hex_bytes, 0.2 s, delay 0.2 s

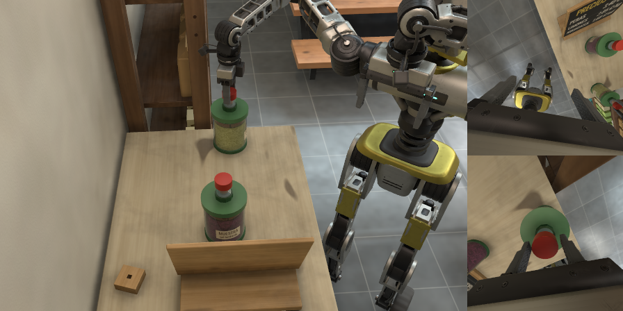R -19 844 1144, 0 100 0, 23 0 97, 58. L 312 578 722, 0 100 0, -83 0 56, 110. Base. Camera 1053, 0 70 72, 100 1 0

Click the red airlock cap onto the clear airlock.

7F07F66CA800800800796800800800800800800000800800800
